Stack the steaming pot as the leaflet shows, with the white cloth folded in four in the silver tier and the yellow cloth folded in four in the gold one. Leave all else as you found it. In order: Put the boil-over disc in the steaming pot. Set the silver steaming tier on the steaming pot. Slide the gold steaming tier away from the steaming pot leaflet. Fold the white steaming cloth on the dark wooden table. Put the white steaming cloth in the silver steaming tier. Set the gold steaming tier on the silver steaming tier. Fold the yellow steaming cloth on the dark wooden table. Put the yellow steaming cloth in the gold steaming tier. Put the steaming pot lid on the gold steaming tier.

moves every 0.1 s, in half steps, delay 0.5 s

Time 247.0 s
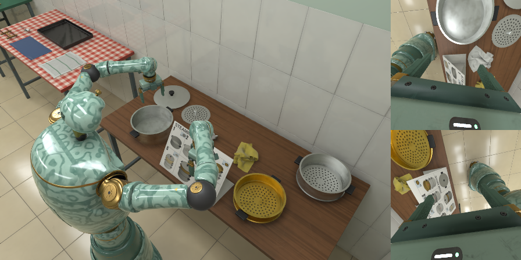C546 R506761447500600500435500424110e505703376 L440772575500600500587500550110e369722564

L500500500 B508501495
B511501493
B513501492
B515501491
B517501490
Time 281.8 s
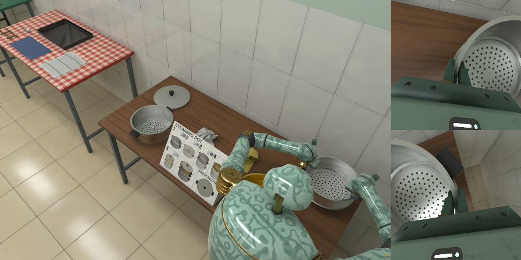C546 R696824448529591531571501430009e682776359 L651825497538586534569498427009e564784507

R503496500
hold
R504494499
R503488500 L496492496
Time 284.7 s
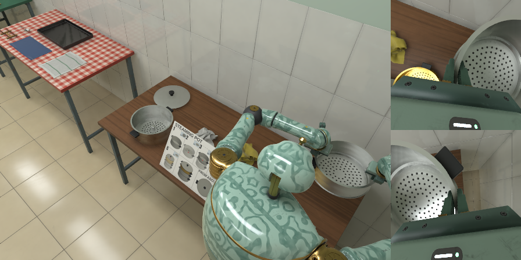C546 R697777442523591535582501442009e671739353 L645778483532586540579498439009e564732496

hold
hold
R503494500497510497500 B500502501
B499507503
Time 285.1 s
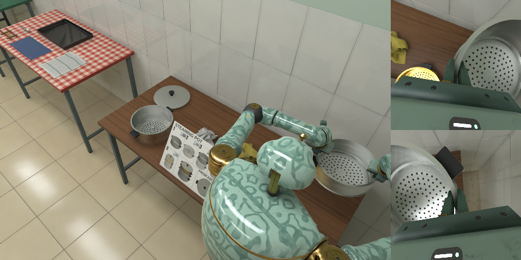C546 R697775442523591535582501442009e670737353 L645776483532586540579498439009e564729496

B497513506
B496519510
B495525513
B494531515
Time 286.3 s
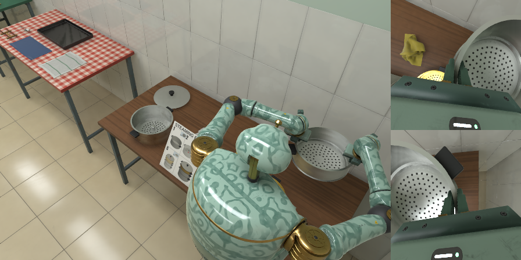C546 R677775466520591537585502448009e655737376 L621776503529586542584498445009e539729510

B489552525
B489551525
B490550525
B491546523
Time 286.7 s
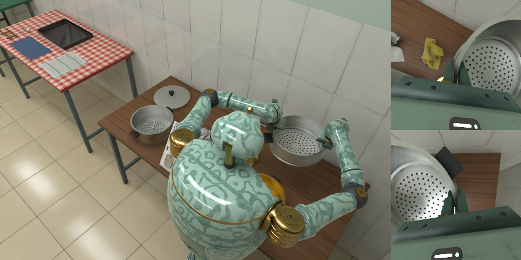C546 R653775490518591538589502454009e638737398 L595776523526586544587498452009e513729524

B491543521
B491540519
B493536518
B494530515
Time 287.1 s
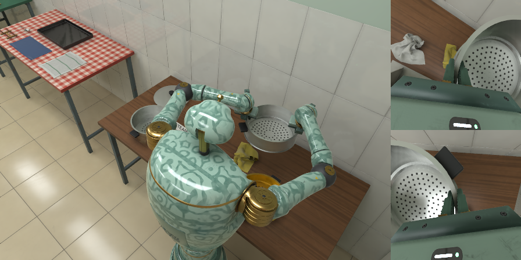C546 R628774511515591539592501461009e618737421 L568776539523586545591498458009e483729536

B495525512
B496520510
B498513507
B499507503
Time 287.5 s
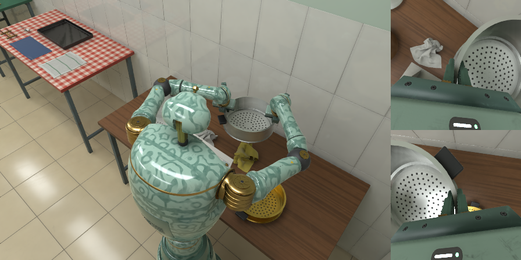C546 R603775529512591540594501467009e600737438 L541776554520586547593498464009e457729544

B500504502
B501508504
B504517509
B506527514
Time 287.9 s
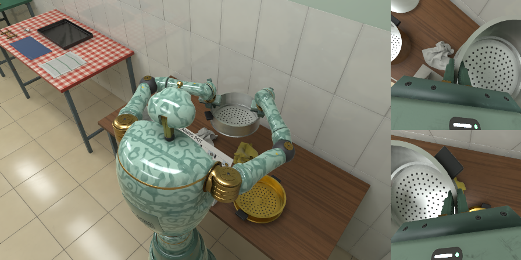C546 R585774541511591540596501472009e588737448 L522776563517586548595498469009e441729548

B508535518
B510543522
B511550525
B511556528
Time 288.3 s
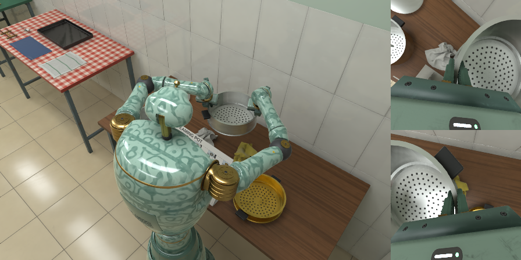C546 R582775543510591541596502473009e585737451 L519775564517586548595498470009e438729549

B512561531
B513564533
B514565533
B514565533
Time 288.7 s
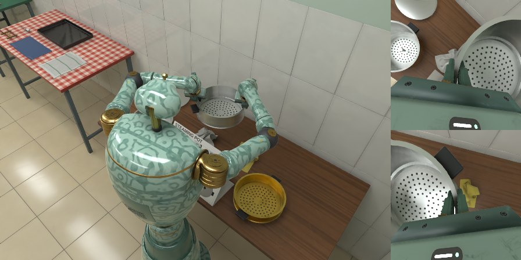C546 R564774561508591541598502478009e574737469 L500776578514586549597498475009e420729559

B513564533
B512562532
B512558530
B511552527
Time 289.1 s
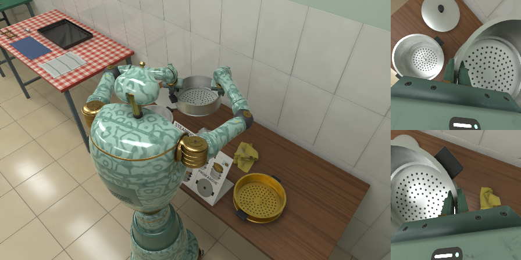C546 R532774589504591542599502487009e550737498 L466776600510586550599498484009e389729573

B510545523
B508537519
B506529515
B505521511
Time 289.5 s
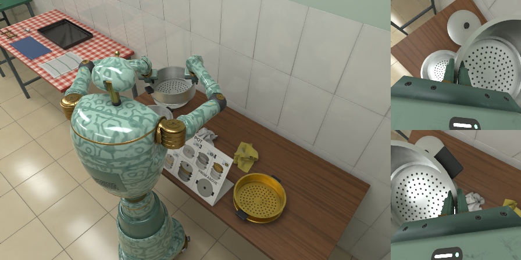C546 R495775615500591542600502498009e522737526 L428776620504586551600498494009e354729584

B503512506
hold
hold
hold
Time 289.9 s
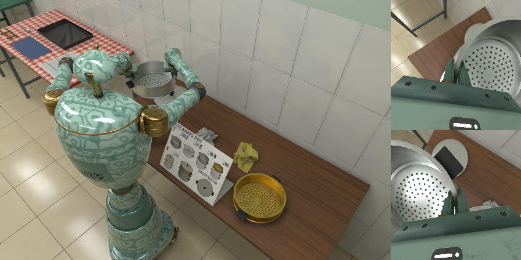C546 R466775632497591542600501505009e500737545 L399776631501586551600498502009e328729591

L500498496
hold
hold
hold
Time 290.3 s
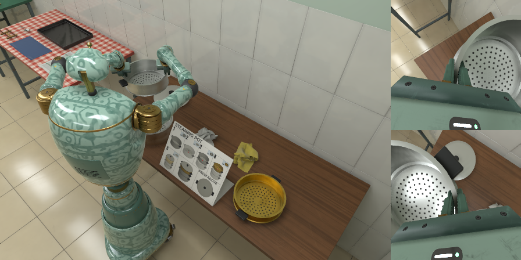C546 R457775636496591541600501507009e493737550 L391776634500586551600498504009e321729592

hold
hold
hold
E493506
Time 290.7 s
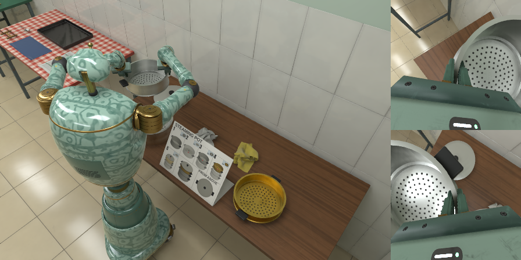C546 R458774636496591542600501507009e493737550 L391776634500586551600498504009e321729592

E472523
E446545
E430559
E435554
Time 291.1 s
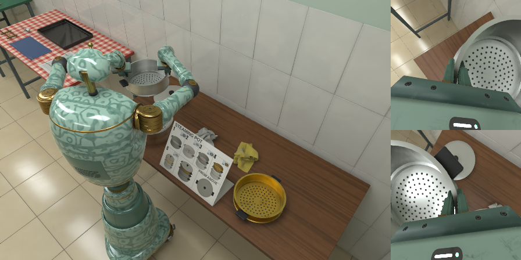C546 R458774636496591542600502507009e493737550 L391776634500586551600498504009e321729592

E458535
hold
hold
hold
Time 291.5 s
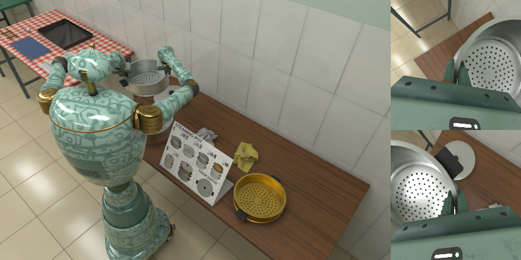C546 R458774636496591542600502507009e493737550 L391776634500586551600498504009e321729592

hold
hold
hold
R504506494501506497500 L503508486498498505500
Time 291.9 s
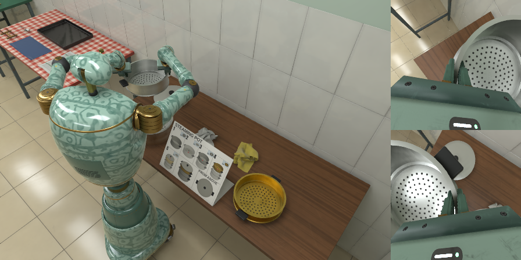C546 R458774636496591542600502507009e493737550 L391776634500586551600498504009e321729592

R506518487501504497500 L504520473498496505500
R506534478500500496500 L506538455500494504500
R507548469500498496500 L506552439498490505500
R508558465501496497500 L510560432498490505500
R509560462501496497500 L510562427498488505500
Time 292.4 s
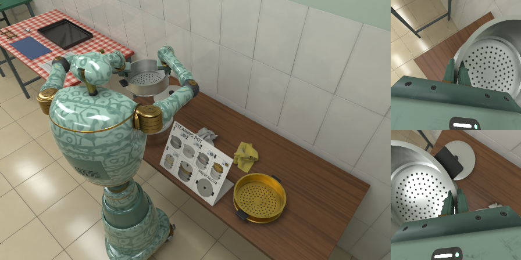C546 R458775636496591542600502507009e493737550 L391776634499586551600498504009e321729592

R508562460500496496500 L511566425497488503500
R509562462500496496500 L509566425497488503500
R507562463501496497500 L509566425498488505500
R508562465501498497500 L511564429498490505500
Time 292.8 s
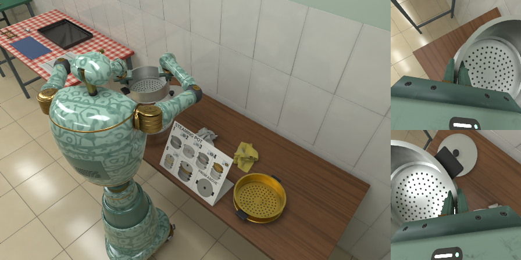C546 R459784630493591541599502514009e498742546 L393785624496586551599498511009e323731592

R508560471500500496500 L509562441496492506500
R506556478500502496500 L507560452495494504500
R505552490500504496500 L503556469
R504546499 L500550485
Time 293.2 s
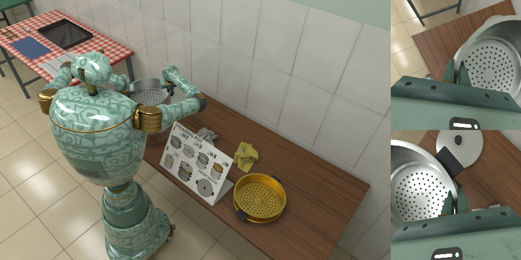C546 R460799621489591541597502524009e503750538 L395799609491586550598498521009e329737592

R503532503 L499536492498500505500
R503518503 L500524494
R503508503 L500512494
R503500503
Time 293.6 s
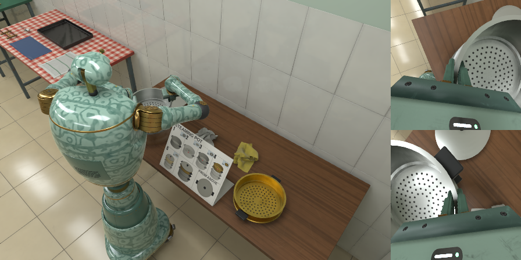C546 R461812615486591539595502530009e506757532 L397813598488586549596498527009e337744591

hold
hold
R503498503 L500504494
R503502501 L499506492
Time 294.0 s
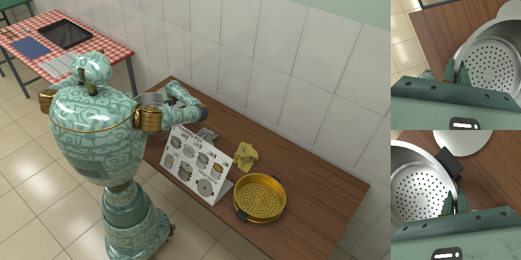C546 R461819614486591539595502530009e505760531 L397820597488586549596498527009e338750590

R500506500 L497510493
R503510501 L497514493
R503512501 L499514492
R503510503 L500514494
R503506503 L500510496
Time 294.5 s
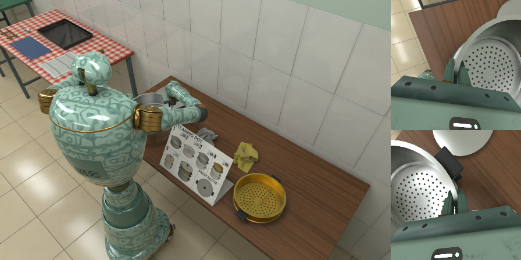C546 R461819614486591539595502530009e505761531 L397820597488586549596498527009e338750589

R503502503 L500506496
hold
hold
hold
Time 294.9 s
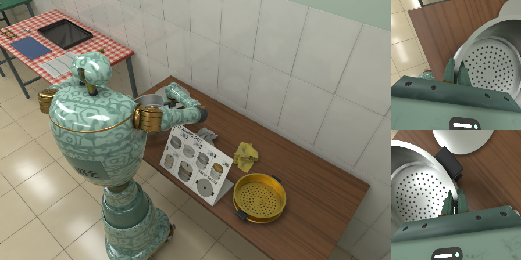C546 R460822614486591539595502530009e504762530 L396823597488586549596498527009e338752589

R502498506 L500502496
R502500506
R503500503 L500504496
R503502503 L500506496
hold
R503502503503508497529 L500504496498500505529
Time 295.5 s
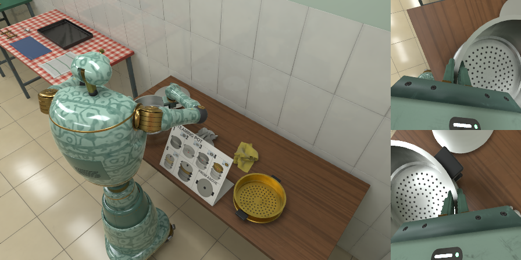C546 R460824613486591539595502530009e504763530 L396824597488586549596498527009e338753589

hold
hold
hold
R498496501 L497496499
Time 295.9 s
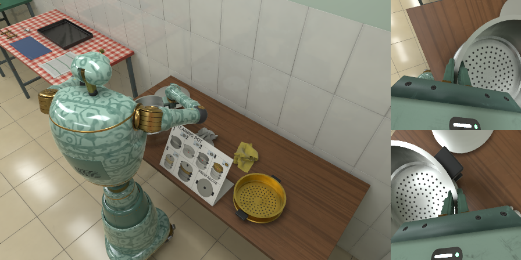C546 R460824614486591539595502530009e504763530 L396825597488586549596498527009e338753588

R498484501 L497484499
R500466500 L500468500
R502442499500502500500 L500444500
R503424497498504501500 L498424501
